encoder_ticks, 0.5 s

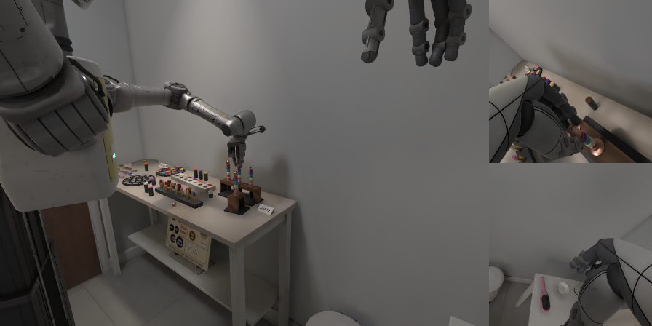R joints 26 125 -6 120 111 -59 34, 500 -454 1337, 0 0 -100, 100 0 0, 104, tips 9 -10 133, 25 112 135, 7 113 135, -11 113 131. L joints 73 62 -87 110 67 -103 156, 617 362 972, 1 -1 -100, 2 -100 1, 15, tips 16 -34 135, 26 -66 136, 7 -65 136, -11 -43 70. Torso joints 784. Base. Camera 169 -697 1298, 39 88 -27, 91 -42 -2
2341,3475,1982,3416,3308,1378,2433,104,9,-10,133,25,112,135,7,113,135,-11,113,131,2879,2753,1055,3294,2814,879,3821,15,16,-34,135,26,-66,136,7,-65,136,-11,-43,70,784,0,0,2048

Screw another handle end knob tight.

2341,3475,1986,3413,3311,1374,2431,104,9,-10,133,25,112,135,7,113,135,-11,113,131,2882,2741,1063,3274,2845,856,3847,10,16,-37,135,26,-64,136,7,-64,136,-11,-44,71,782,0,0,2048
